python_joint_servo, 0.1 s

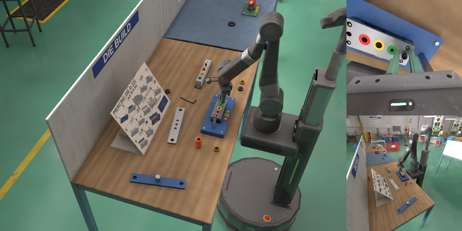R joints -5 17 126 0 37 157, 323 -44 83, 1 0 -100, 47 -88 1, 22. Torso joints 475. Base. Camera 82 1444 1493, 24 -65 -72, -95 -32 -2
arm.servo_j([-0.084, 0.289, 2.193, -0.004, 0.649, 2.741])
arm.gripper.move(0.022)
torso.move(0.475)
base.move(0.000, 0.000, 0.000)

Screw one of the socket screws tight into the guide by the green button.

arm.servo_j([-0.084, 0.290, 2.190, -0.004, 0.655, 2.294])
